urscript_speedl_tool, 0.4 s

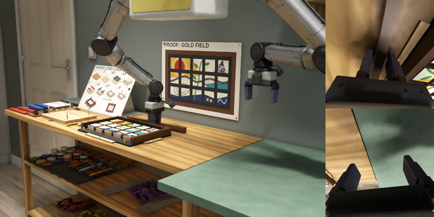R 373 228 1371, 0 100 0, 72 0 -69, 94. L -39 418 1786, 0 100 0, -64 0 -77, 32. Base. Camera 446, 0 19 98, 100 0 0

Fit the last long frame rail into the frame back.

speedl(in_tool([0.000, 0.000, 0.000, 0.00, 0.00, 0.00]), a=5) # right
rq_move(0) # right
speedl(in_tool([0.000, 0.001, 0.028, 0.00, 0.00, 0.00]), a=5) # left
rq_move(255) # left
set_base([0.000, 0.000, 0.000])
